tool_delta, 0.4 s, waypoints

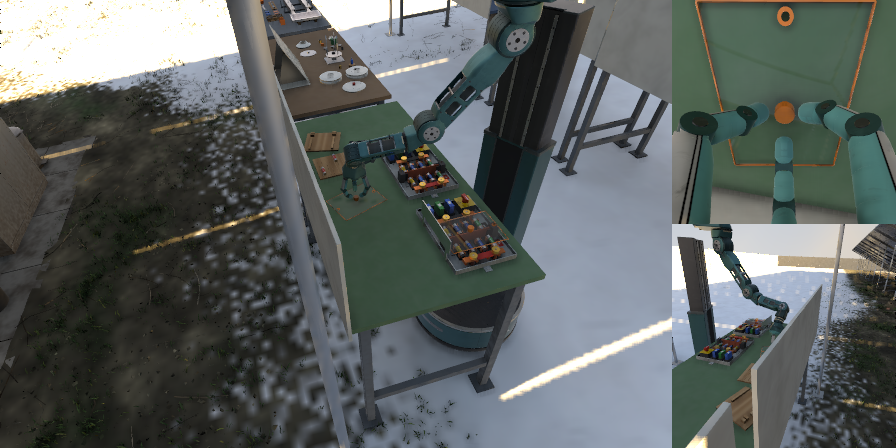R -12 996 1219, 0 100 1, 6 1 -100, 33, tips 0 -25 152, 21 12 152, -21 12 152. Base. Camera 1890, -6 69 72, 100 9 0

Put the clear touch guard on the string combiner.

R499500522499499501501t500499500i501501500m500500500 B500500500
